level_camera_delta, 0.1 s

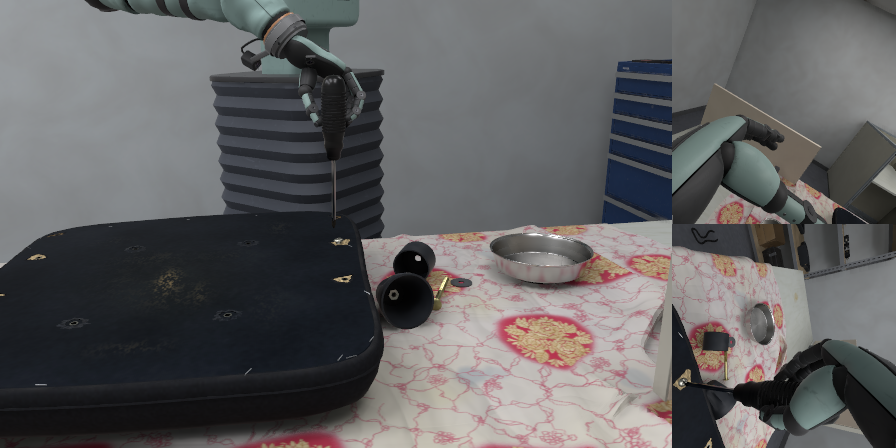R -8 100 818, 9 86 -50, 97 3 23, 26, tips 13 20 104, 18 58 105, 3 59 105. L 415 -222 1152, -70 30 -65, -69 -3 72, 81, tips 13 10 103, 18 -89 104, 3 -89 105. Camera 354, -1 29 96, 100 4 0

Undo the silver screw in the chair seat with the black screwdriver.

R504500500499547498486t503525491i499484495m501492498 L500500499
